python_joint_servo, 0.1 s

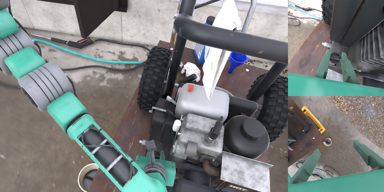R joints -23 1 93 23 111 158 134, 475 -35 921, 0 0 -100, 0 -100 0, 104. L joints -3 24 51 12 82 144 -119, 515 353 758, -37 63 -68, 86 51 1, 29. Torso joints 160. Base. Camera 625 111 1447, -34 46 -82, 76 65 5
right.servo_j([-0.400, 0.021, 1.619, 0.394, 1.938, 2.762, 2.338])
right.gripper.move(0.104)
left.servo_j([-0.059, 0.416, 0.882, 0.204, 1.438, 2.511, -2.082])
left.gripper.move(0.029)
torso.move(0.160)
base.move(0.000, 0.000, 0.000)

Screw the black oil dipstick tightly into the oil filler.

right.servo_j([-0.400, 0.024, 1.622, 0.388, 1.935, 2.765, 2.336])
left.servo_j([-0.084, 0.218, 1.006, 0.342, 1.473, 2.379, -2.160])
left.gripper.move(0.000)
torso.move(0.158)
